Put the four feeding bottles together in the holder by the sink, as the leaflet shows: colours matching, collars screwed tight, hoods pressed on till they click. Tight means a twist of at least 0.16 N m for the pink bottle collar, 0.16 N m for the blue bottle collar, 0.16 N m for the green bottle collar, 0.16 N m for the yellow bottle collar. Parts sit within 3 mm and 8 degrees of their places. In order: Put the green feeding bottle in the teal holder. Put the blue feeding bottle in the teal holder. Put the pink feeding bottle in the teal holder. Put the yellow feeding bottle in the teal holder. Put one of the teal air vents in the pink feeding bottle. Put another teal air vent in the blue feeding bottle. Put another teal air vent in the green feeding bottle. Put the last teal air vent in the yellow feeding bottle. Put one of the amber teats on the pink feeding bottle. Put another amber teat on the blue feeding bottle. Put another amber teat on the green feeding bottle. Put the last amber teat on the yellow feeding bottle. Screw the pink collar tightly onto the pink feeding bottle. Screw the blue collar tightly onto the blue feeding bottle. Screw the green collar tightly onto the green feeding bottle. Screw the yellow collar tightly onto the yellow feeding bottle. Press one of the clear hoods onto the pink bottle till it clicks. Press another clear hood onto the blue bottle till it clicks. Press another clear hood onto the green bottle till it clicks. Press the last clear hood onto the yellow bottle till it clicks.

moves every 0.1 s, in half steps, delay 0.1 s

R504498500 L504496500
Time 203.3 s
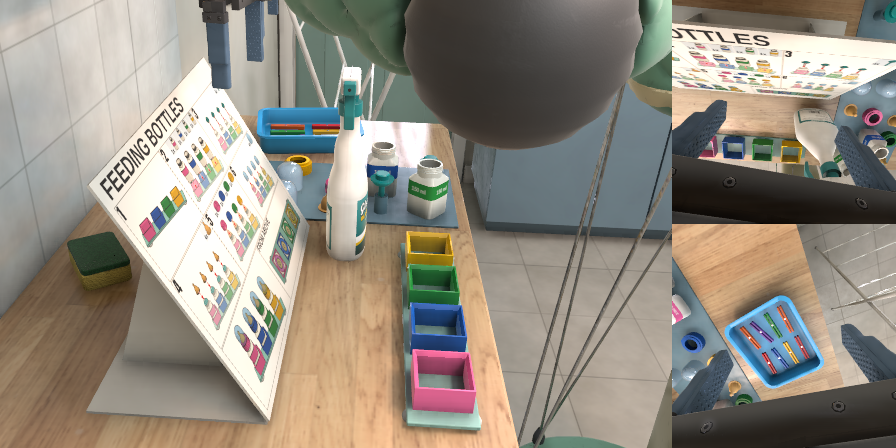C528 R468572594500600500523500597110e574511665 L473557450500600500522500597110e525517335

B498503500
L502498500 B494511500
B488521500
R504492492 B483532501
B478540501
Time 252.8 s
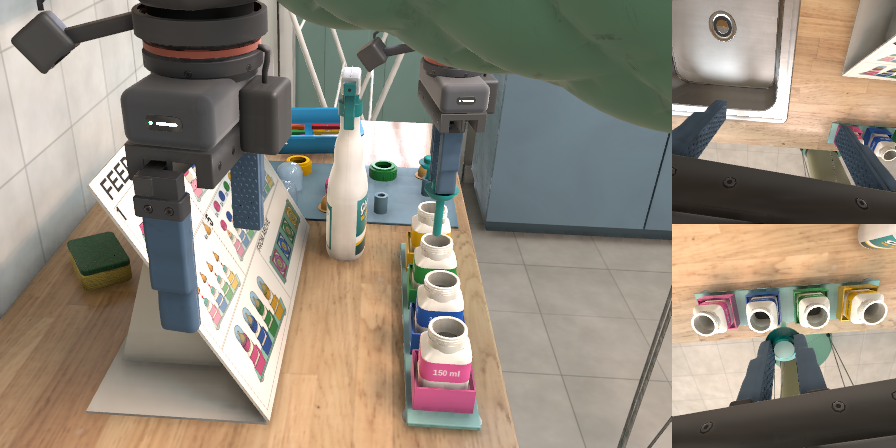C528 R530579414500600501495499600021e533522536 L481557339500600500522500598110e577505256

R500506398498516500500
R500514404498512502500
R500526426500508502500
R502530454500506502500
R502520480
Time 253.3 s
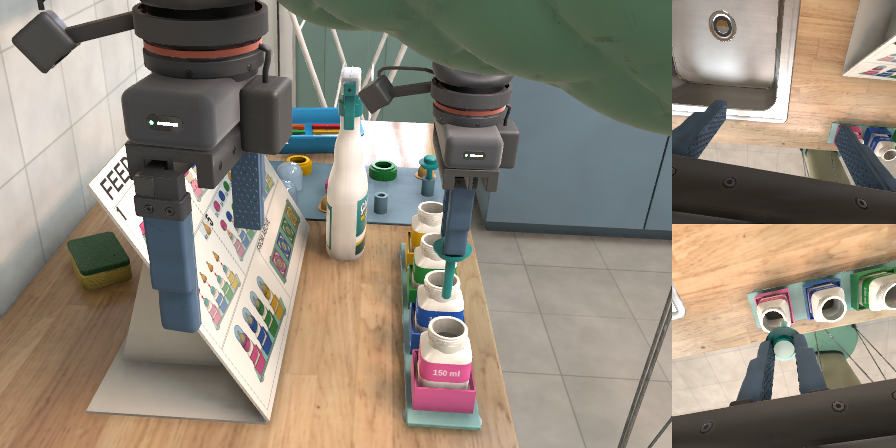C528 R530584389500600501507499600021e529527515 L481557339500600500522500598110e576505256

hold
hold
hold
R506512502
R506530502
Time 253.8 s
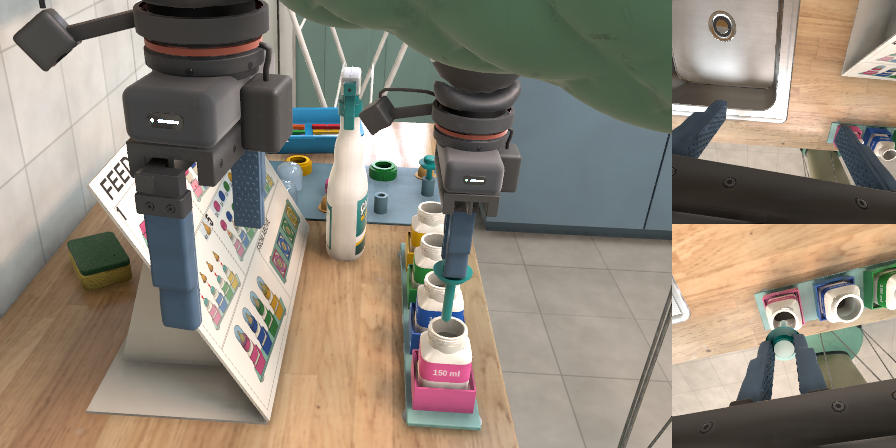C528 R530586388500600500508500600021e529528514 L481557340500600500522500598110e577505256

R504544502
R502550502498500500500
R504550502
R504540504
R502528502
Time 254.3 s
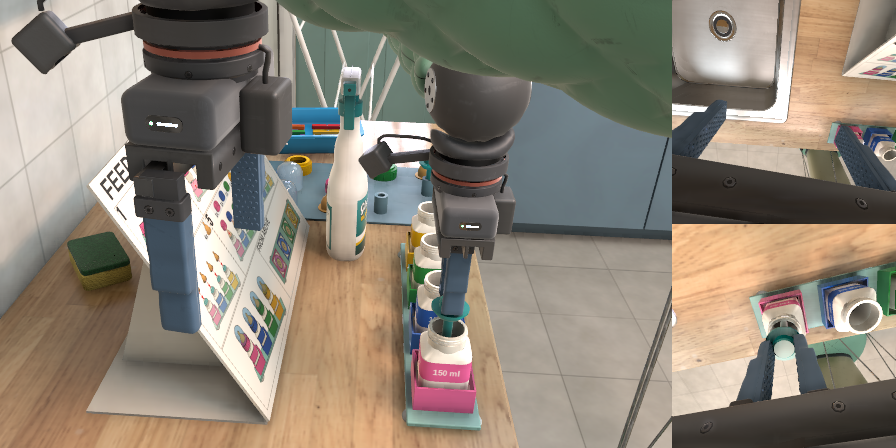C528 R530599388500600500508500600021e531534514 L481557339500600500522500598110e576505256

R502518500
R504508500
R504502502500500500515
hold
hold
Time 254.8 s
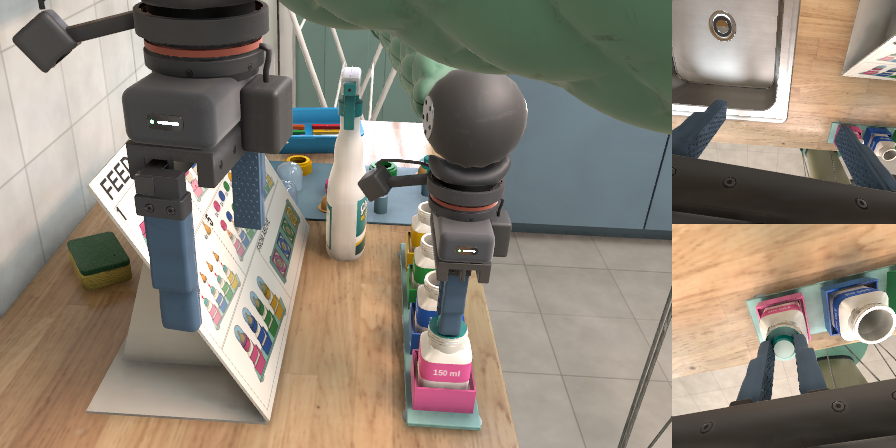C528 R530603388500600500508500600022e532536514 L481557339500600500522500598110e577505256

hold
hold
hold
R504474512
R506452528
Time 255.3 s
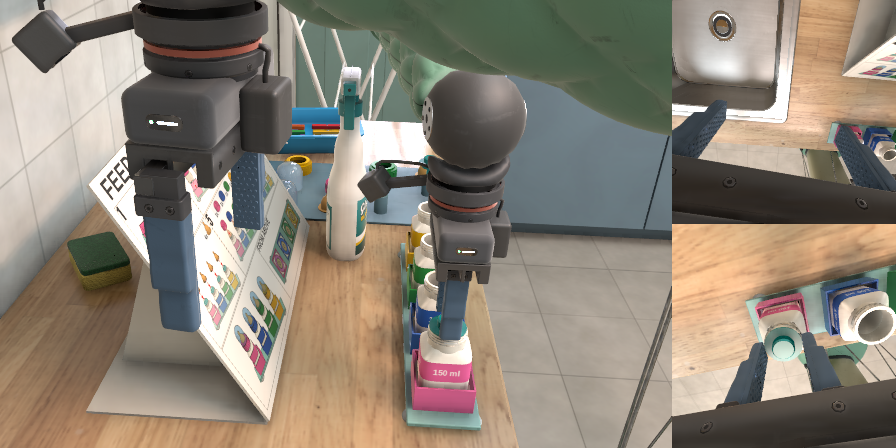C528 R530600390500600500508500600036e531535515 L481557339500600500522500598110e576505256

R508450560
R512460590e512486580
R514478604
R516492612
R514500612
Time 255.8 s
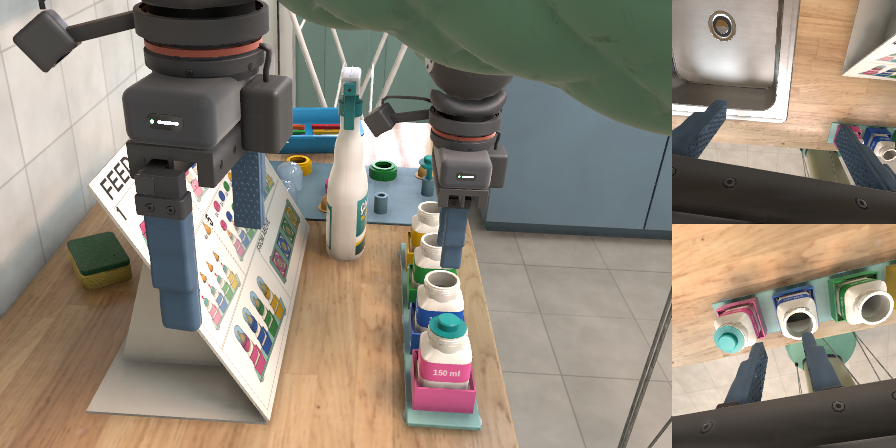C528 R533594412500600500508501600036e535530538 L481557340500600500522500598110e576505256

R514504610
R514504610
R516504610
R516504610
R514506612
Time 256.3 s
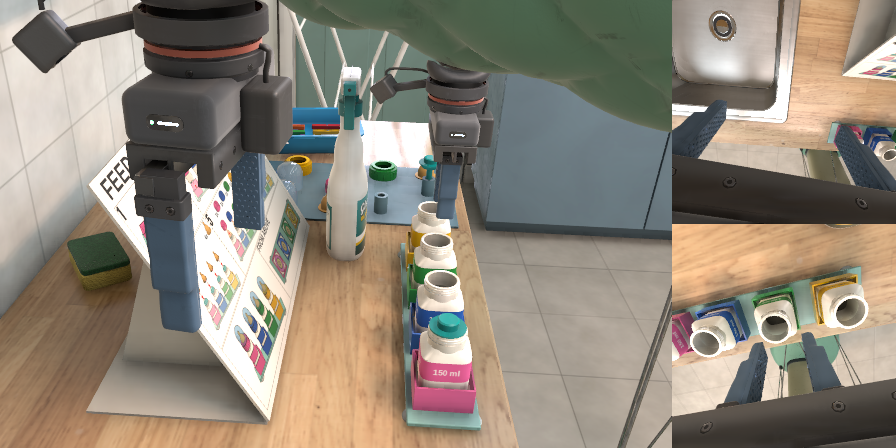C528 R536595441500600500508500600036e548527566 L481557339500600500522500598110e577505256

R514506614
R516504610
R516504612
R514506612
R514506612
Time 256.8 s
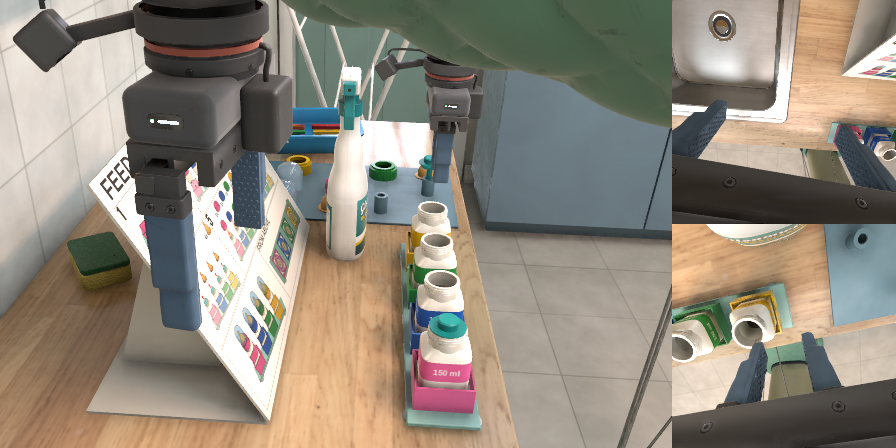C528 R539597474500600500508500600036e569524593 L481557339500600500522500598110e577505256

R514504610
R516506612
R516508610
R514512608e586480556
R512518600
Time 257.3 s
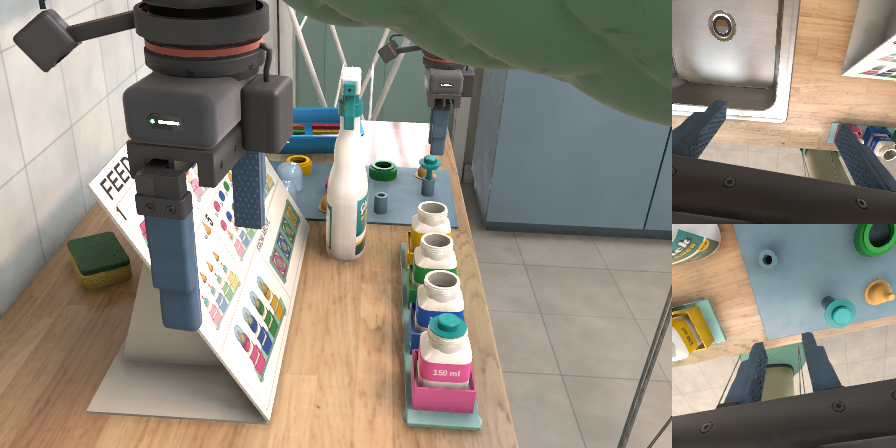C528 R543600501500600500508500600036e595519613 L481557339500600500522500598110e577505256

R510528576
R508534552
R504522526
hold
hold
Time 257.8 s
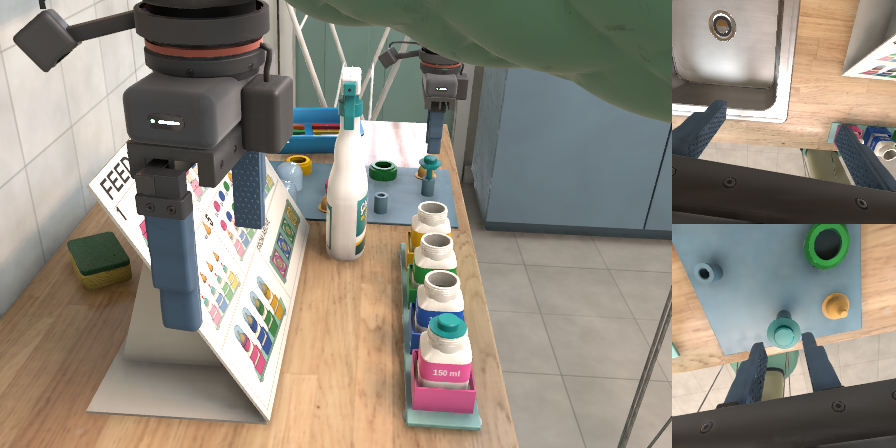C528 R544606513500600500508500600036e605519619 L481557339500600500522500598110e577505256

hold
R504510500
R502522500
R502526502
R502520502
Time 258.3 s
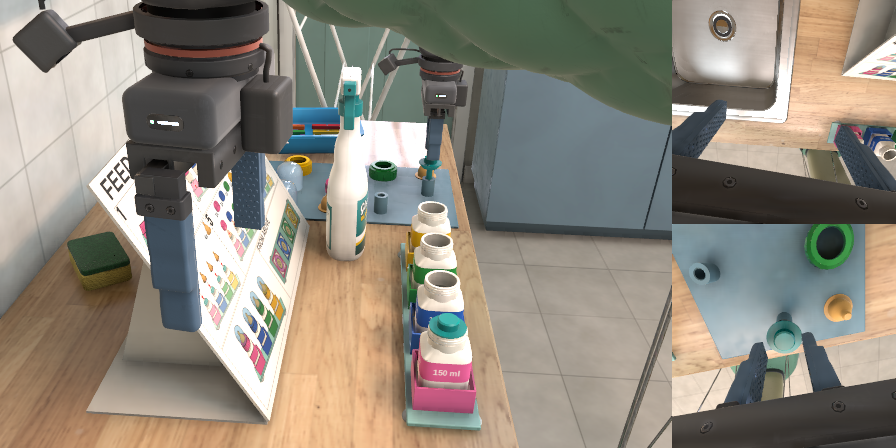C528 R544610513500600500508500600036e605521618 L481557339500600500522500598110e577505256

R502512500
hold
hold
R504498502500500500480
hold
hold
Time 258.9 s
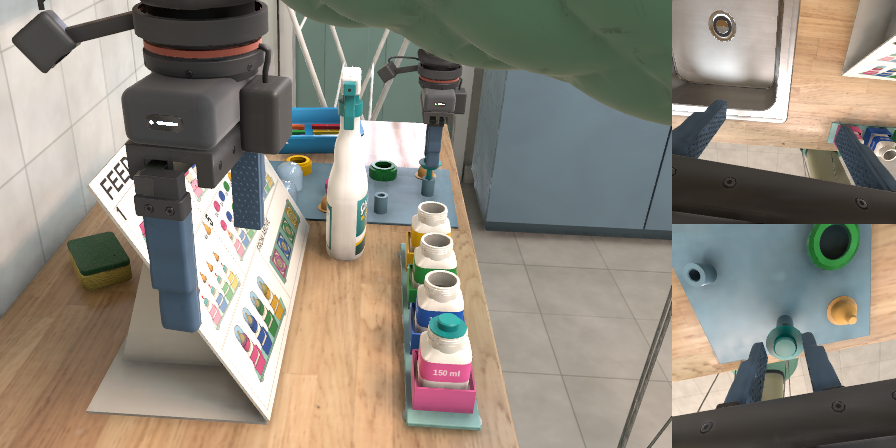C528 R544612513500600500508500600033e605522618 L481557339500600500522500598110e577505256

hold
hold
R502498502500500500494
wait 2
R502474502
R502446502
R502420500e494462504
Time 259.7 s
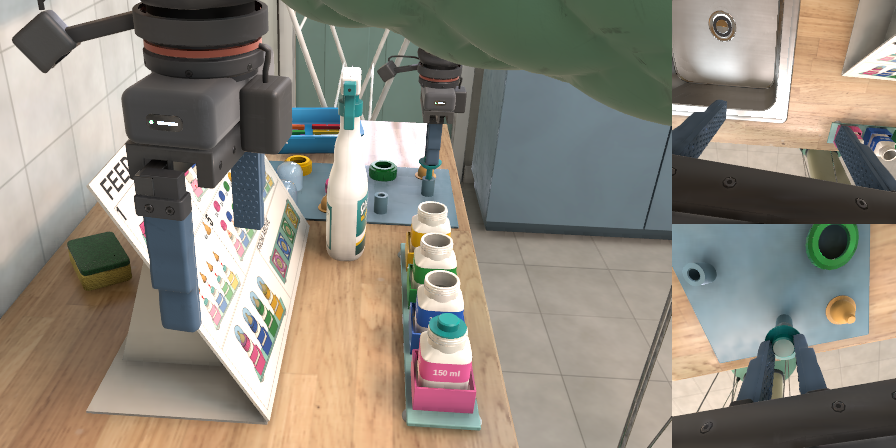C528 R544606513500600500508500600021e605519618 L481557339500600500522500598110e577505256

R502406492
R498408468
R496424442
R492448418
R490468404e398500440
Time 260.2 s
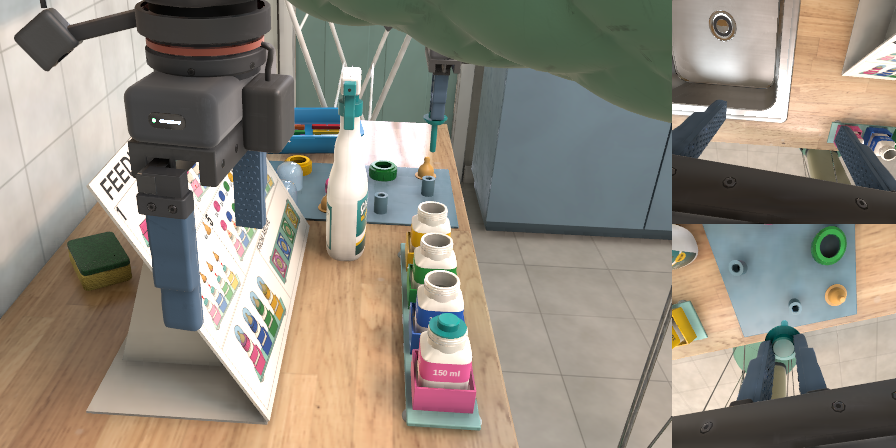C528 R543587504500600500508500600021e594512614 L482557339500600500522500598110e577505256

R490482400e396506432
R492488398e400512428
R494492398e404518422
R494494398e406514416
R492494396
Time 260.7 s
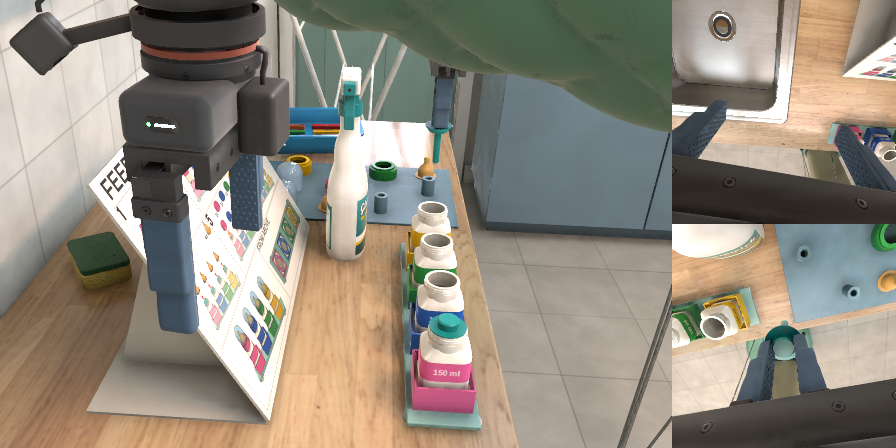C528 R539583473501600500508500600021e569514595 L481557339500600500522500598110e577505256

R492494394
R490494396
R490494398
R492494398
R492494396
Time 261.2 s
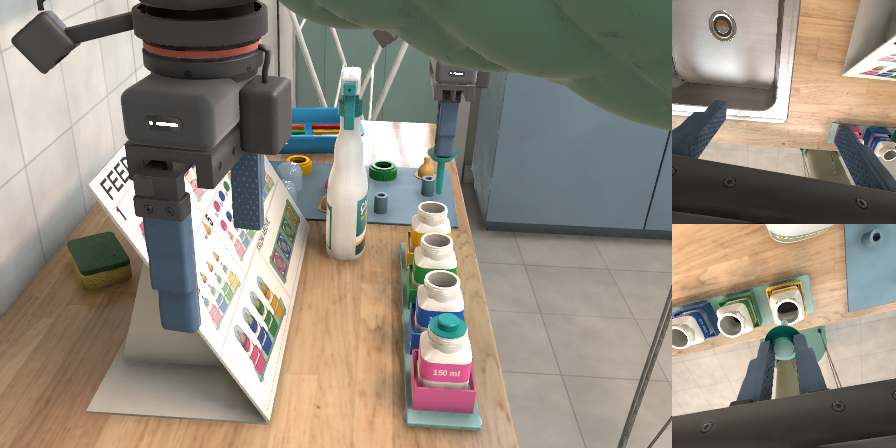C528 R536582448501600500508500600021e548518570 L481557339500600500522500598110e577505256

R492494396
R492496400
R492500400
R492504406
R494514426
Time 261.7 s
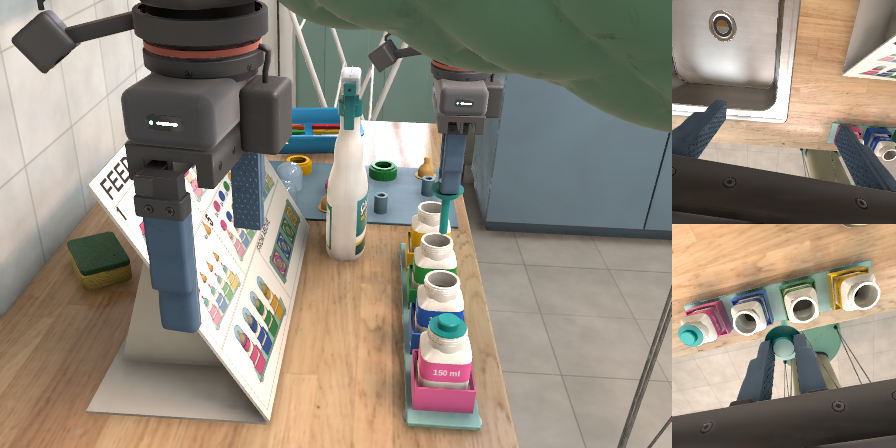C528 R533582420501600500508499600021e535521543 L481557339500600500522500598110e577505256

R498520450
R502514478
hold
hold
hold
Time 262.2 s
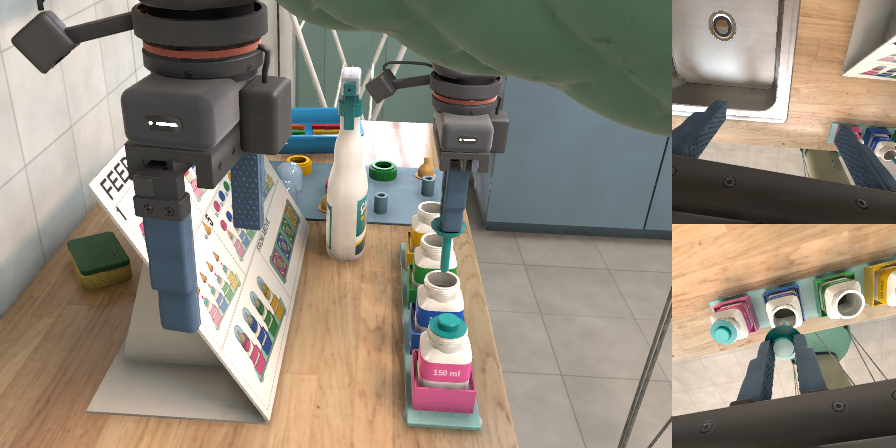C528 R533586410500600500508500600021e533523536 L481557339500600500522500598110e577505256

R502512500
R504530500
R504546500
R502552502
R502548504500498502500
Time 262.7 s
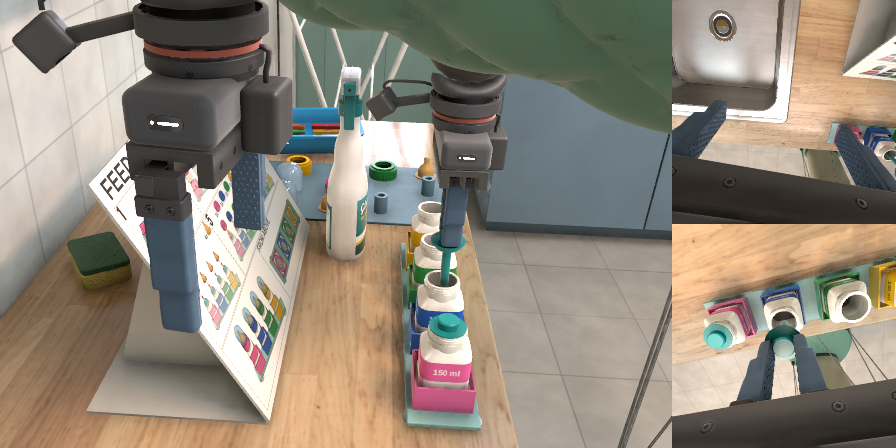C528 R533594410500600500508500600021e534528536 L481557339500600500522500598110e577505256

R502542504
R502528502
R504518500
R504508500
R502502502500500500515
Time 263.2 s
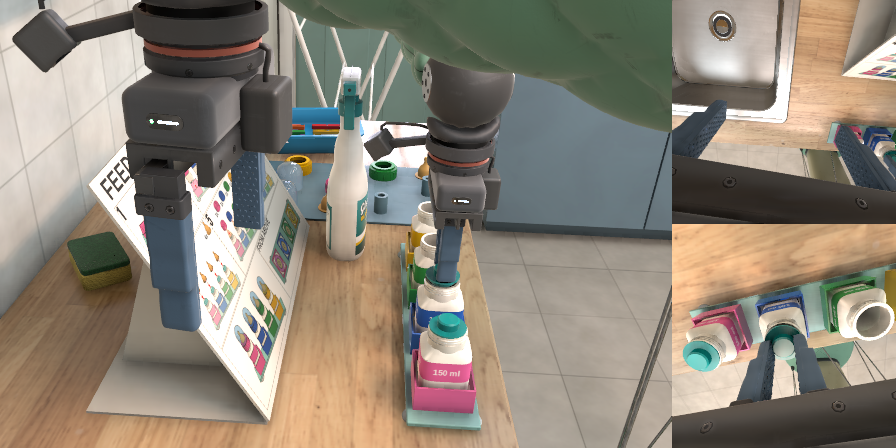C528 R533603410500600500507500600021e535532535 L481557339500600500522500598110e577505256

R502500502
hold
hold
hold
hold
R504474512
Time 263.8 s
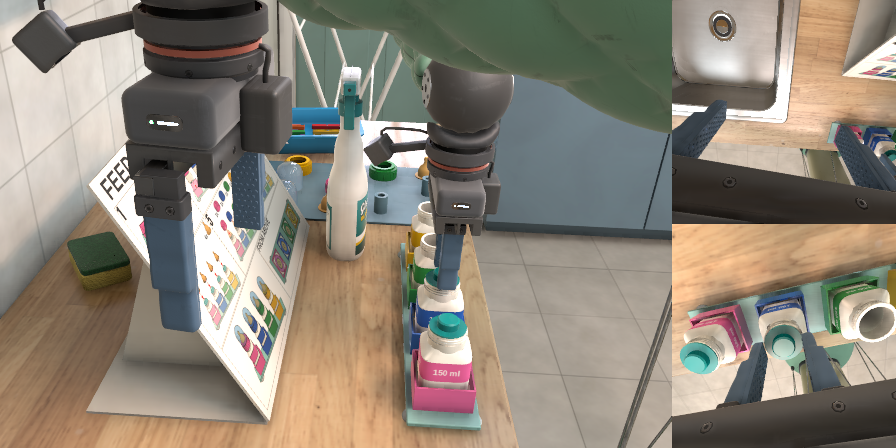C528 R533603410500600500507500600036e535532535 L481557339500600500522500598110e577505256

R504450526
R506444556500500500503
R508456584
R508472602
R508484608
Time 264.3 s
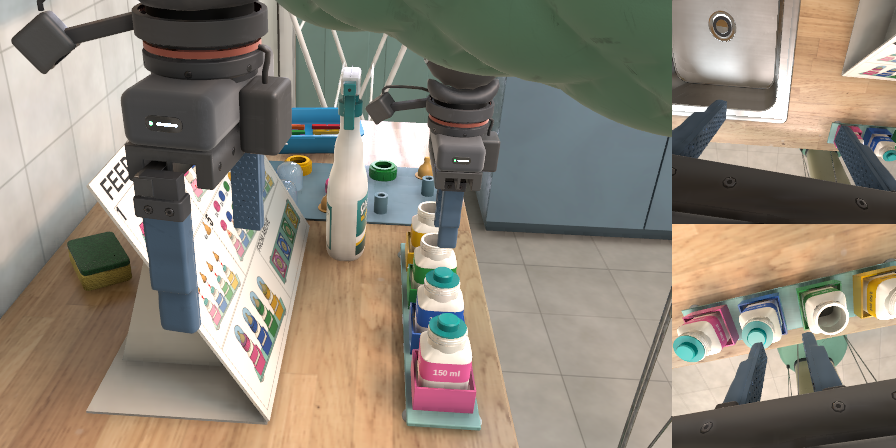C528 R533593424500600500507500600039e540524552 L481557339500600500522500598110e577505256

R508494608
R508498608500502500500
R508500608
R508500606
R508498608
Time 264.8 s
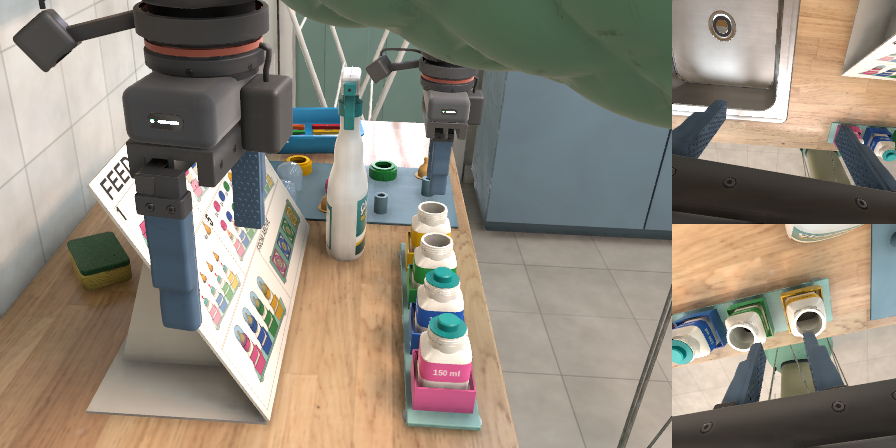C528 R535592453499600500508500600039e556521579 L481557339500600500522500598110e577505256

R506500612
R502500612
R496500610e574480574
R488502608e570478564
R478502606e568478558
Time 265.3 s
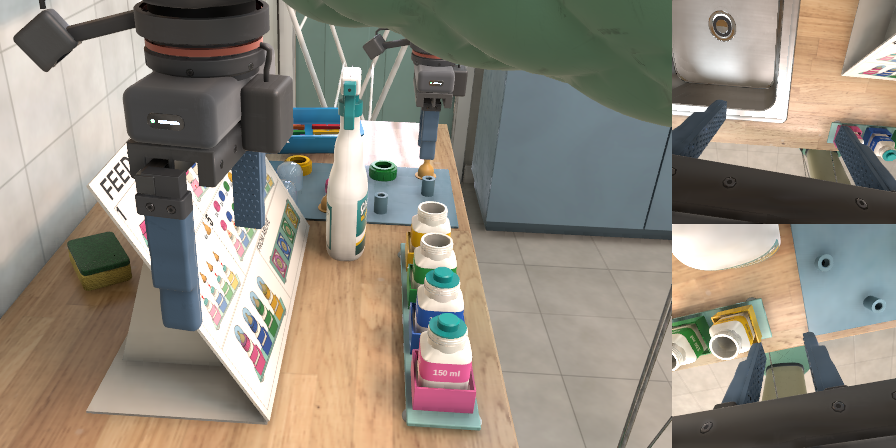C528 R534593482500600500508500600039e577515602 L481557339500600500522500598110e577505256

R466504602
R452504592
R430508578500502500500
R416508558
R406508534
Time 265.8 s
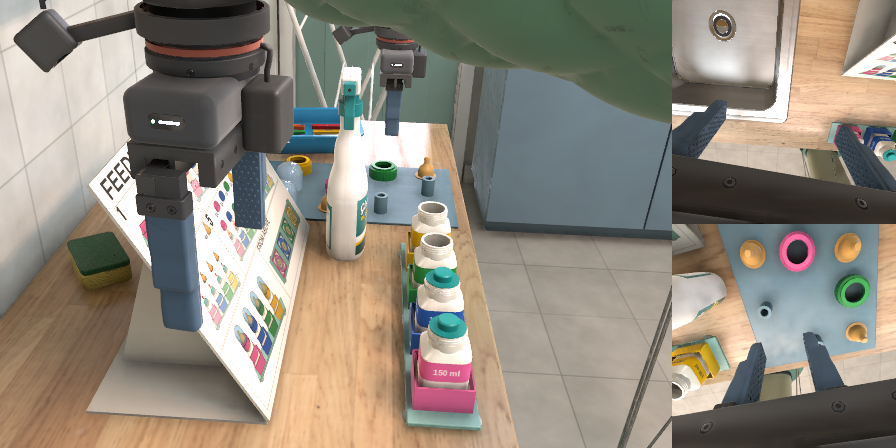C528 R520595506500600499509501600039e587513610 L482557339500600500522500598110e577505256

R396508518
R396510506e438502456
R394508500
R396506498
R396506496
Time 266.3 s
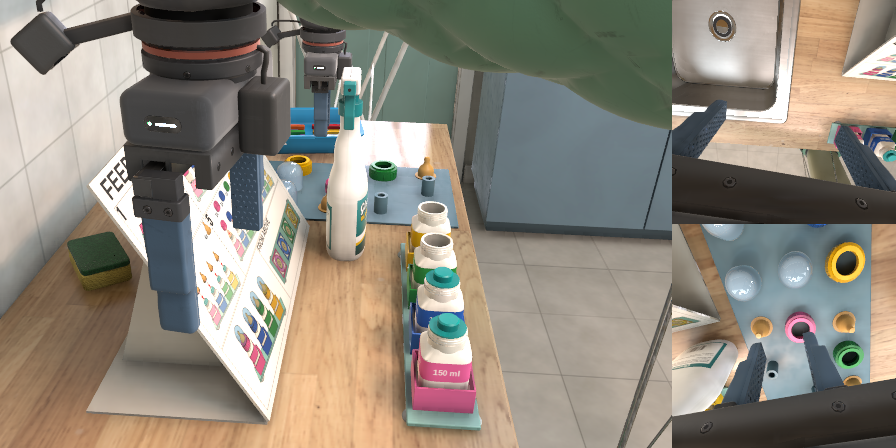C528 R492598510501600500509500600039e574514600 L481557339500600500522500598110e577505256

R398506492500502502500
R396504488
R396506484
R396506482
R398510480
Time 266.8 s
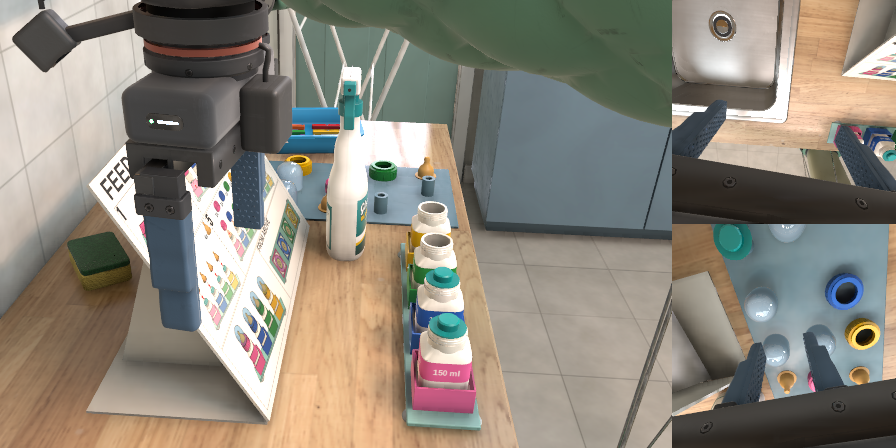C528 R460601506501600500509500600039e558517583 L481557339500600500522500598110e577505256

R406512482
R424518484
R448520490
R476512496
hold
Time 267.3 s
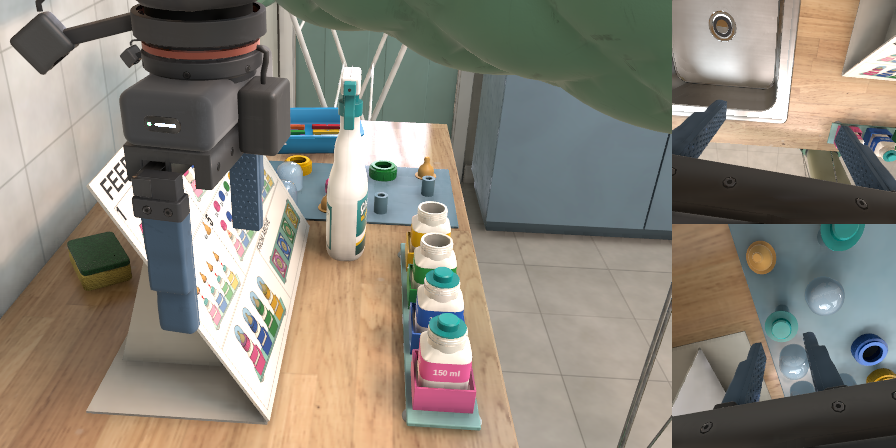C528 R442606503501600500509500600039e548520569 L481557339500600500522500598110e577505256

hold
hold
hold
hold
R500498500
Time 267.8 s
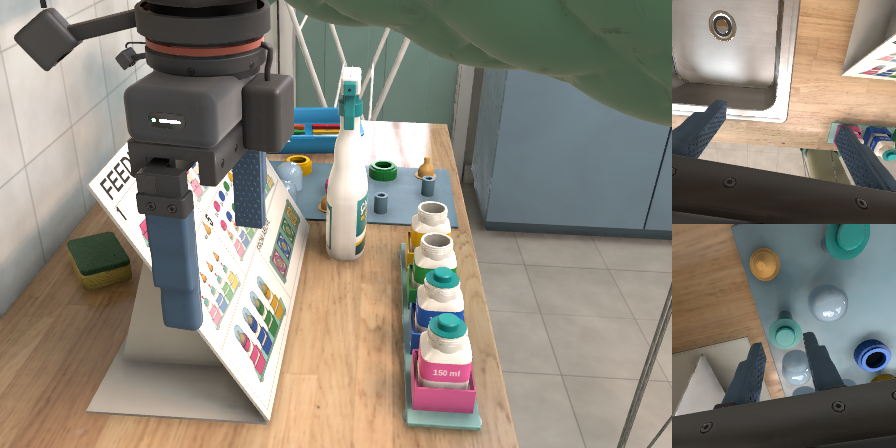C528 R442606503500600500509500600039e548520569 L482557339500600500522500598110e577505255

R500498500
hold
hold
R506510502
R506522504
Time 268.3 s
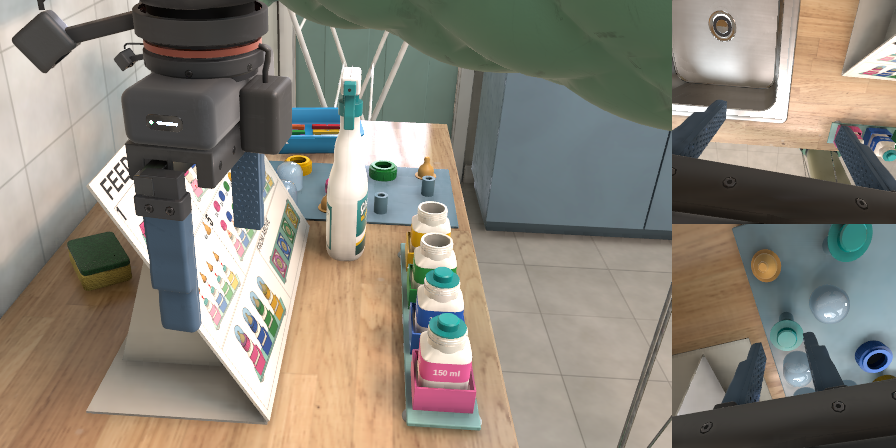C528 R442607503500600500509500600039e548521568 L481557339500600500522500598110e577505255

R506524504
R504518504502500500500
R504510502
R502502502500500500500
hold
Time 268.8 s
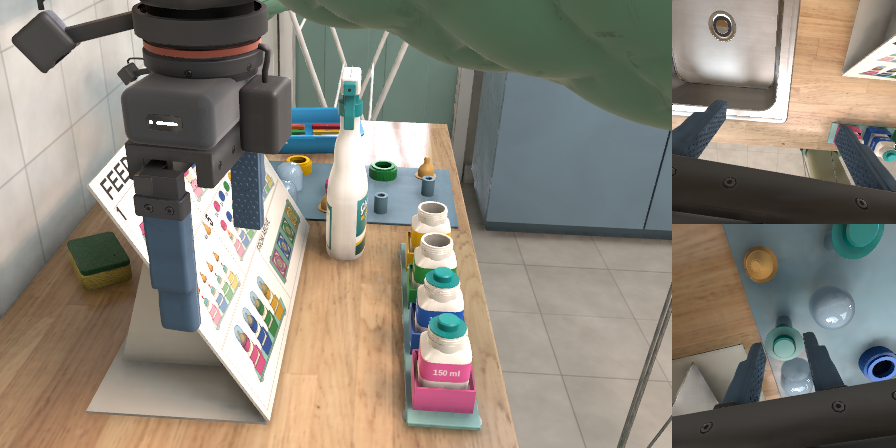C528 R442612503500600500510500600039e548523568 L481557339500600500522500598110e577505256

R504496500500500500477
R504496500
hold
R502498502
hold
R502498502500500500494
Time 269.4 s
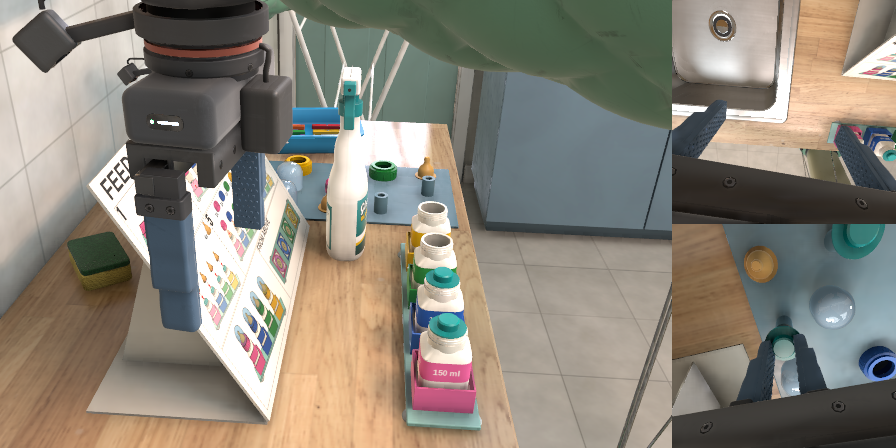C528 R442611503500600501509499600021e548523567 L481557339500600500522500598110e577505256

hold
hold
R504470502
R504440502
R506412504e496462502
R518402506e500454510
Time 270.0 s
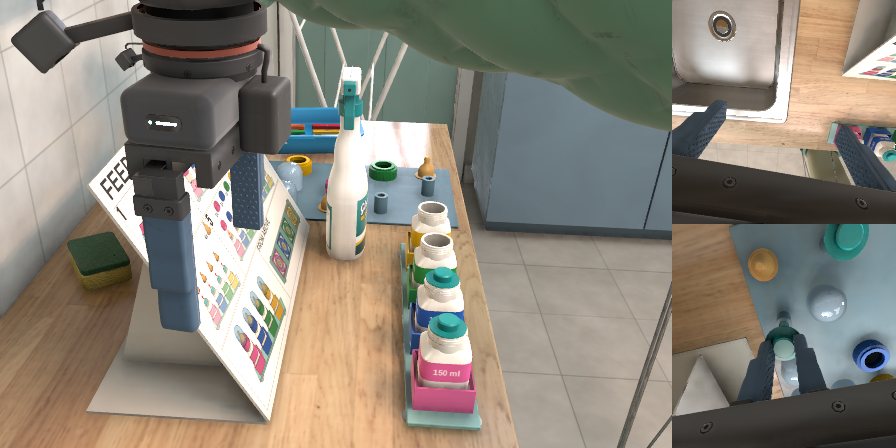C528 R442601503500600501509499600021e548518570 L481557339500600500522500598110e577505255

R544408518e516458532
R572432528e532470550
R592460536
R604480536
R610494528
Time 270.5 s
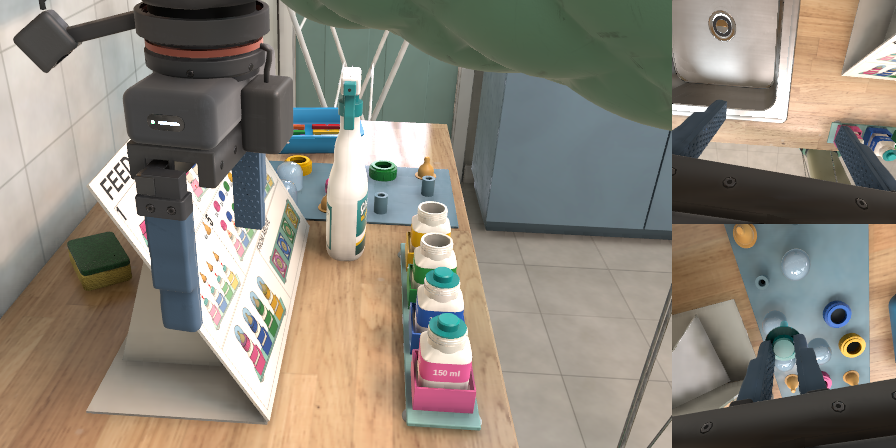C528 R464585511499600501509499600021e560508588 L482557339500600500522500598110e577505255

R612496516
R614496506
R614496500
R614496498
R616496496e546500536
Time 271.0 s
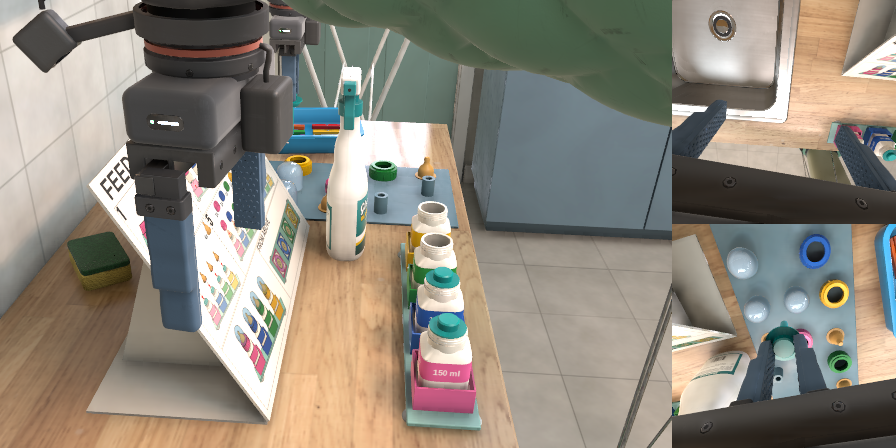C528 R494584511500600501509499600021e577508603 L481557339500600500522500598110e577505255

R614498492498498500500e542500530
R614498488e538498526
R612500476e526506516
R604496462500500498500
R596496444
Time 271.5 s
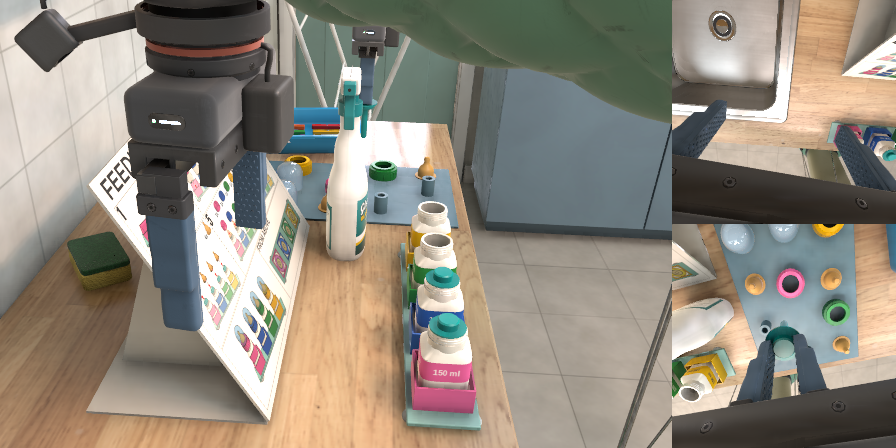C528 R520584506499600500509500600021e588507611 L482557339500600500522500598110e577505256

R584496430
R564496414
R548494404e428510446
R532494394
R518496392
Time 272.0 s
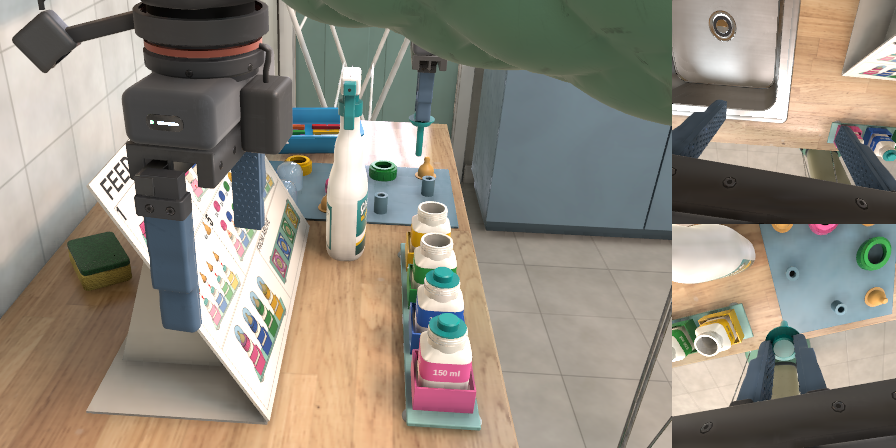C528 R536583482500600501509499600021e574510601 L481557339500600500522500598110e577505256

R508496390
R500494392
R498496392498498500500e416510402
R496498392e422512400
R496498392
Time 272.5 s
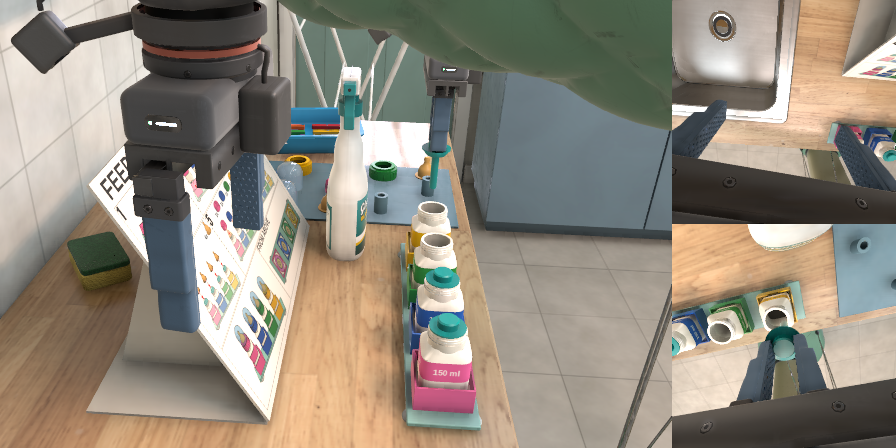C528 R535583449500600500508500600021e552514576 L481557339500600500522500598110e577505256

R496502398
R498512420
R500516446
R500510474
R504502494
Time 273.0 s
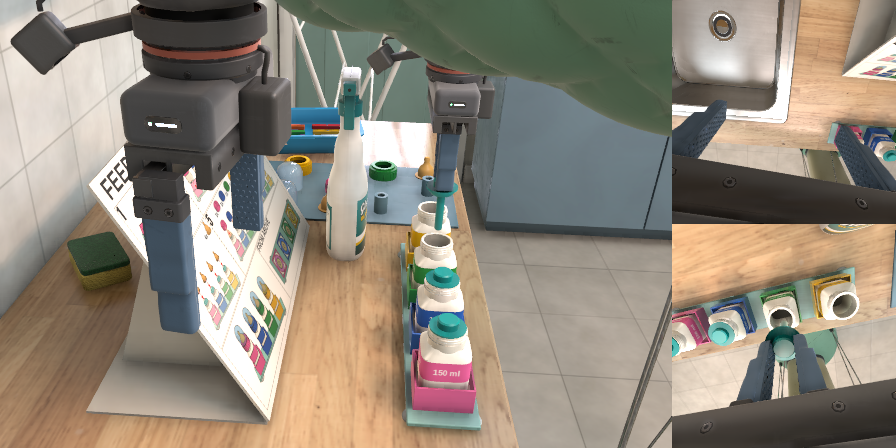C528 R534586433500600500508500600021e541518558 L481557339500600500522500598110e577505256

hold
hold
hold
hold
R502512500
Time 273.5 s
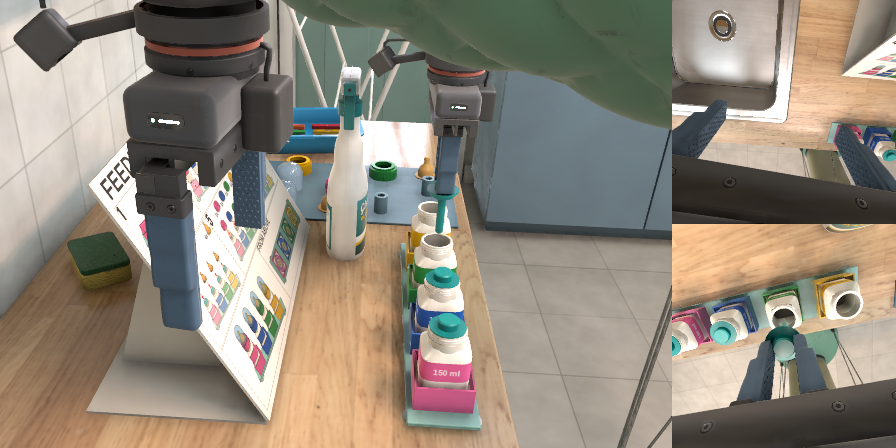C528 R534586433500600500508500600021e541518558 L481557339500600500522500598110e577505256

R502528502
R502544502
R502552502
R502550502
R502542502
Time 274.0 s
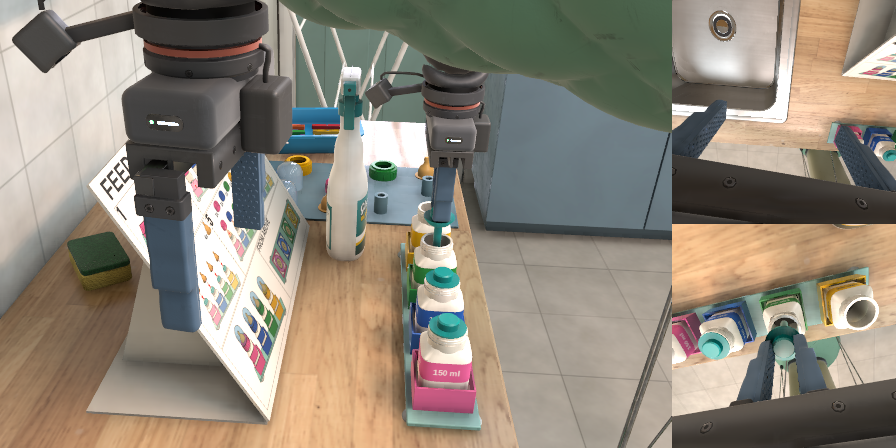C528 R534598433500600500508500600021e542525557 L481557339500600500522500598110e577505256

R502528502
R504520502
R504510502
R502502502500500500515
hold
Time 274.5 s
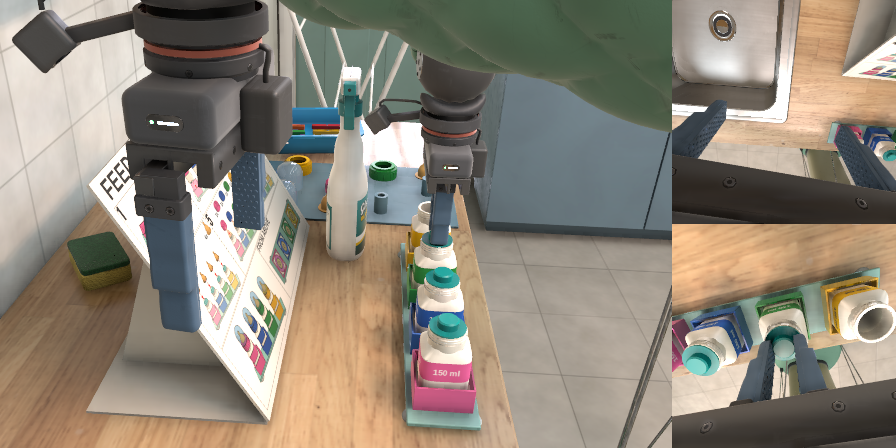C528 R534603433500600500508500600027e543528557 L481557339500600500522500598110e577505256

hold
hold
R504498500
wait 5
R504496504
hold
hold
